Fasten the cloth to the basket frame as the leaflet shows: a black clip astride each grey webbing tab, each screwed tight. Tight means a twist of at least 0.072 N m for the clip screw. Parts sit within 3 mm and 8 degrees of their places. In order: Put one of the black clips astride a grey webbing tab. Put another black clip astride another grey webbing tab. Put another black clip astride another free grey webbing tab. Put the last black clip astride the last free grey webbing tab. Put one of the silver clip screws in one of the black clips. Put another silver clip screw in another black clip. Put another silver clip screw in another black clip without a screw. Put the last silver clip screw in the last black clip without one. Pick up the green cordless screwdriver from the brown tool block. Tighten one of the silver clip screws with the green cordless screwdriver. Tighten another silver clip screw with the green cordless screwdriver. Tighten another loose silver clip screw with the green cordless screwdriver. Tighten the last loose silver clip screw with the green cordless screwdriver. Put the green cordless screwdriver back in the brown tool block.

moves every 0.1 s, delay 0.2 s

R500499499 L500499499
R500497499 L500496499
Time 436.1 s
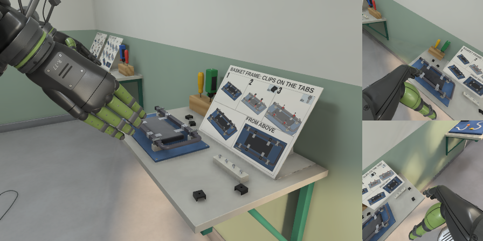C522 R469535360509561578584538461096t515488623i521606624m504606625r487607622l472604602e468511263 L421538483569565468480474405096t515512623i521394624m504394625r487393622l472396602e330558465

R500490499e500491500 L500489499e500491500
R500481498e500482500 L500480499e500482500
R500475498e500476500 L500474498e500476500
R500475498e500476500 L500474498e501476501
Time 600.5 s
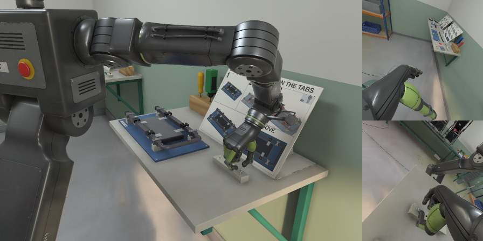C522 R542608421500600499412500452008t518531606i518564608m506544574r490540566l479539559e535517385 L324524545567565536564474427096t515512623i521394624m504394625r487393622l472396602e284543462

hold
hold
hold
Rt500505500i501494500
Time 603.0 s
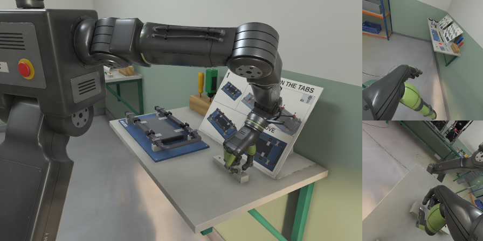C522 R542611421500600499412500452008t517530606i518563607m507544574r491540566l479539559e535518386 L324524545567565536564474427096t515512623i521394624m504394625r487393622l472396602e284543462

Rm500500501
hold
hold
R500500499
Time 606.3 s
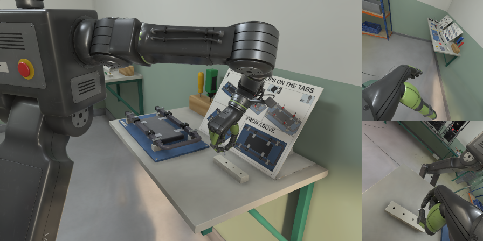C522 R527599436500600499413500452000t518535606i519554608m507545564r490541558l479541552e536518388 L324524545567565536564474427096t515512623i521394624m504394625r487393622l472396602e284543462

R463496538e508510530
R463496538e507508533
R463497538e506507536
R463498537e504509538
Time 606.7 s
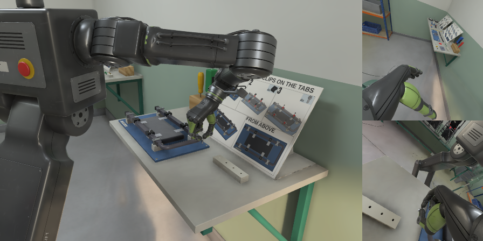C522 R514597450500600499413500452000t518535606i519554608m507545564r490541558l479541552e538522397 L324523545567565536564474427096t515512623i521394624m504394625r487393622l472396602e284543462

R464497537e501512539
R463497537e499510541
R463498537
R463498537
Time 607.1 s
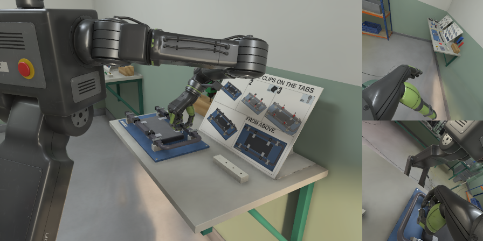C522 R496596468500600499412500452000t518535606i519554608m507545564r490541558l479541552e539527418 L324524545567565536564474427096t515512623i521394624m504394625r487393622l472396602e284543462

R463497537
R463497537
R464498536e484506544
R463498537e481504544
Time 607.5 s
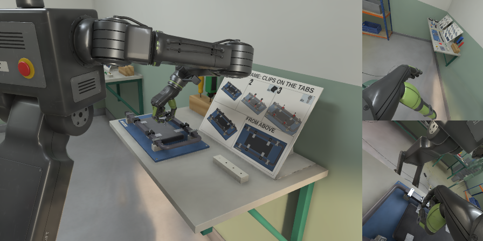C522 R482596482500600498412499452000t518535606i519554608m507545564r490541558l479541552e537530433 L324524545567565536564474427096t515512623i521394624m504394625r487393622l472396602e284543462

R463498536e477505544
R464499536e475507540
R465501534e473504538
R468503530
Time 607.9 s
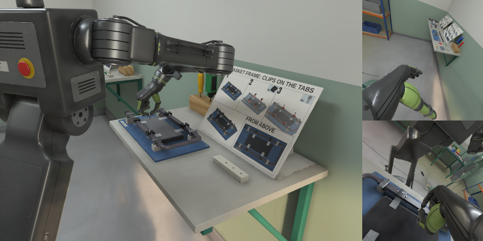C522 R465595499500600498413499452000t518535606i519554608m507545564r490541558l479541552e528533453 L324524545567565536564474427096t515512623i521394624m504394625r487393622l472396602e284543462

R477506523
R486508514
R494505506
hold
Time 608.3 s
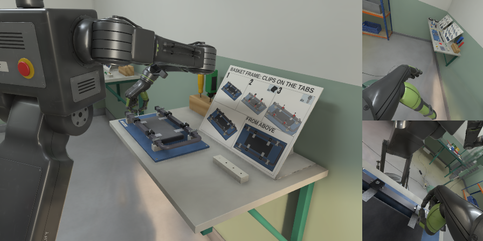C522 R453598511500600498412499452000t518535606i519554608m507545564r490541558l479541552e517535467 L323524546567565536564474427096t515512623i521394624m504394625r487393622l472396602e284543462

hold
R501499498501500501500
hold
hold
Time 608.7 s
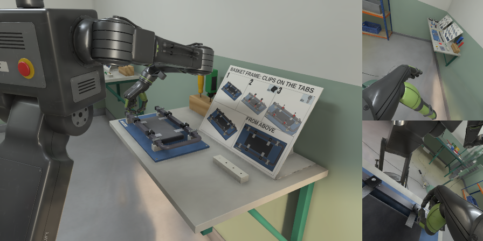C522 R452598512500600499412499452000t518535606i519554608m507545564r490541558l479541552e515536469 L324524545567565536564474427096t515512623i521394624m504394625r487393622l472396602e284543462

R500499499
hold
R501499498
R501499497
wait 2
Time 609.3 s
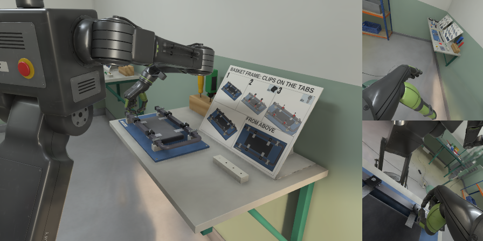C522 R453598512499600499412499452000t518535606i519554608m507545564r490541558l479541552e515536469 L324524545567565536564474427096t515512623i521394624m504394625r487393622l472396602e284543462

hold
R500499499
R499500499
R498501499500500499500
R498502499
R499502499t500505497i501497499r500501500
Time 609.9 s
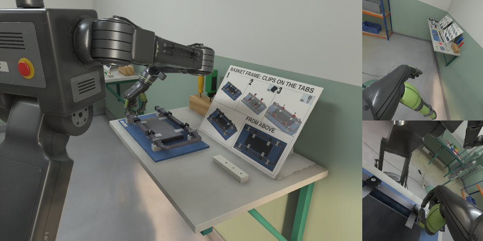C522 R452599511499600499412499452000t518535606i519554608m507545564r490541558l479541552e515537468 L324524545567565536564474427096t515512623i521394624m504394625r487393622l472396602e284543462

R500502499
R500501499
R499501499
R499501499
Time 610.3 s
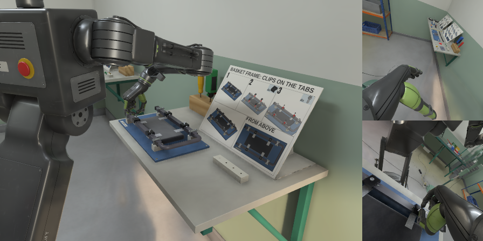C522 R451600512500600499412500452000t517536606i519554608m507545564r490542558l479541552e514537469 L324524545567565536564474427096t515512623i521394624m504394625r487393622l472396602e284543462

R500501499
R501502499
R501503499
R501499499t500503499i500495497
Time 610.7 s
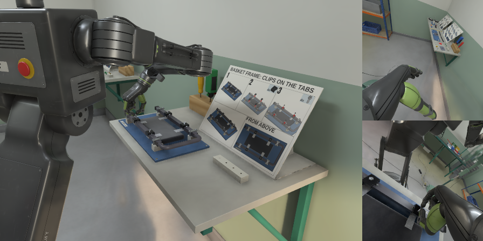C522 R451601512500600499412500452000t517536605i519555609m507545564r490542558l479541552e514538469 L323524545567565536564474427096t515512623i521394624m504394625r487393622l472396602e284543462

hold
hold
hold
hold
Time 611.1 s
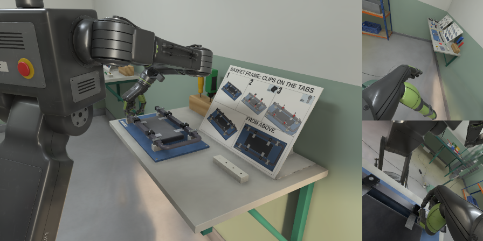C522 R451600512500600499412500452000t517536605i519555609m507545564r490542558l479541552e514538469 L324524545567565536564474427096t515512623i521394624m504394625r487393622l472396602e284543462

hold
R501497498
R501495498500500501500
R502495499498500506500
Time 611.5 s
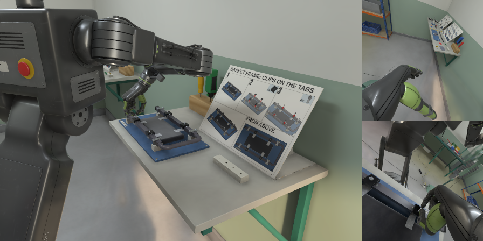C522 R451600512500600499412500452000t517536606i519554608m507545564r490542558l479541552e514538469 L324524545567565536564474427096t515512623i521394624m504394625r487393622l472396602e284543462

R503496499496500510500
R504498499495501512500
R503499499496500512500
R503500499496500512500
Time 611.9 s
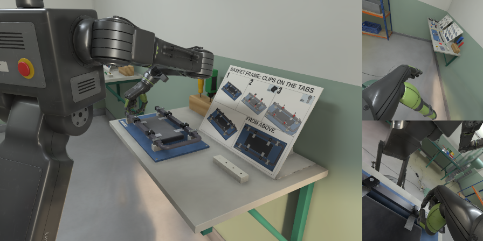C522 R452599512488599494413487453000t517536606i519554608m507545564r490542558l479541552e515540467 L324524545567565536564474427096t515512623i521394624m504394625r487393622l472396602e284543462

R503500499496500511500
R502500498497500507500
hold
hold
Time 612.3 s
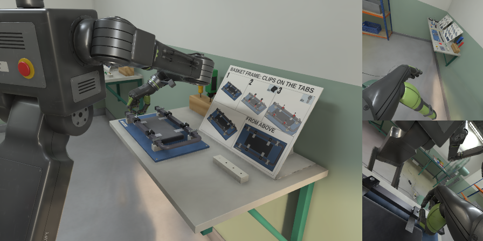C522 R452599511473596489416471454000t517536606i519554608m507545564r490542558l479541552e514545466 L324524545567565536564474427096t515512623i521394624m504394625r487393622l472396602e284543462

R500500499
hold
R500501500
R500501500
R500501499
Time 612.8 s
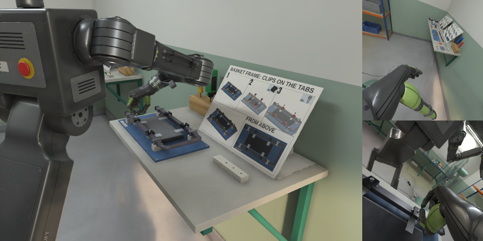C522 R452599511473596489416471454000t517536606i519554608m507545564r490542558l479541552e514545466 L323524545567565536564474427096t515512623i521394624m504394625r487393622l472396602e284543462

hold
R500501498
hold
R501501499
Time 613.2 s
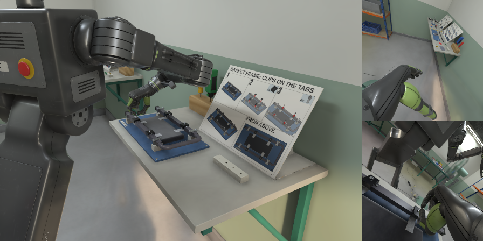C522 R452600512473596489416471454000t517536606i519554608m507545564r490542558l479541552e513545466 L324524545567565536564474427096t515512623i521394624m504394625r487393622l472396602e284543462

hold
R501501499
R500502499
R500503499
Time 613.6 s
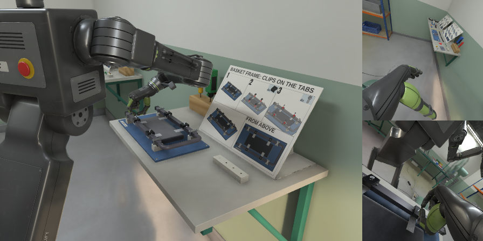C522 R452601511473596489416471454000t517536606i519554608m507545564r490542558l479541552e513545466 L324524545567565536564474427096t515512623i521394624m504394625r487393622l472396602e284543462

R500503499
R501504498
hold
R501500499
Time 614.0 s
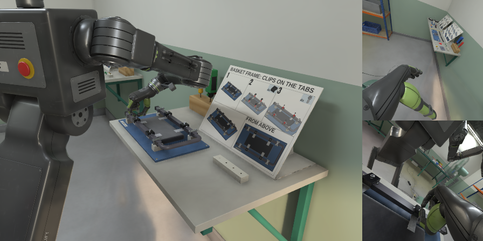C522 R452602512473596489416471454000t517536606i519554608m507545564r490542558l479541552e513546466 L324524545567565536564474427096t515512623i521394624m504394625r487393622l472396602e284543462

Rt501503499i501495497
hold
Ri501496498
Rt500501500i500499500
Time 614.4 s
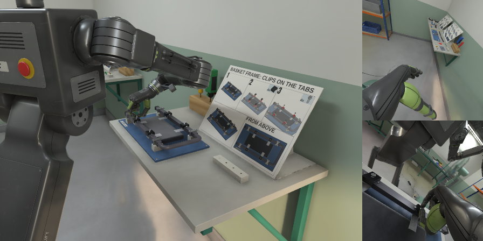C522 R452603511473596489416471454000t517536606i519554608m507545564r490542558l479541552e513547466 L324524545567565536564474427096t515512623i521394624m504394625r487393622l472396602e284543462

Rt500499500i500501500
Rt500497500i500504500
Rt499494500i499506500
Rt500496501i499509500m500499504r500498503l500499503
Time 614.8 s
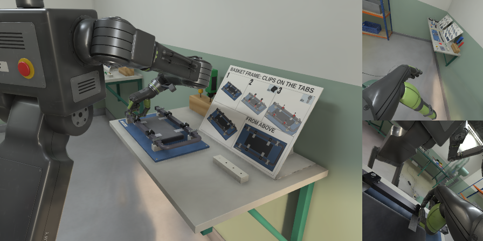C522 R452603511473596489416471454000t517535606i519555608m507545564r490542558l479541552e513546466 L324524545567565536564474427096t515512623i521394624m504394625r487393622l472396602e284543462

Rt500498500m500500506r500497504
Rm499500506r500499506
Rm499500505l500500502
Rm500499504r500501503
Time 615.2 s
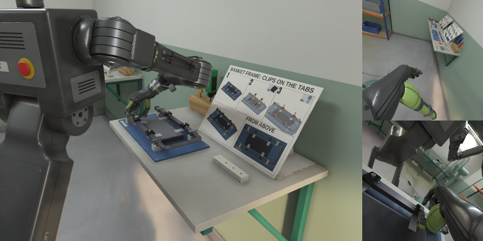C522 R452603511473596489416471454008t517531607i518563608m507544568r490540560l478540554e513546466 L324524545567565536564474427096t515512623i521394624m504394625r487393622l472396602e284543462

Ri500499499m500500502r500500502l500500502
Rm500500501r500500502
Rm500500501l500500502
R500497499
R501485499502502499500
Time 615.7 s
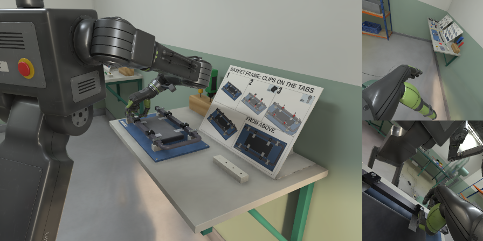C522 R452603511473596489416471454008t517531606i518564608m506544573r490540566l478540557e513546466 L324524545567565536564474427096t515512623i521394624m504394625r487393622l472396602e284543462

R502472499504504498500e514483495
R506462501508507496500l501499501e521475490
R510459502511509494500
R515460505512511493500
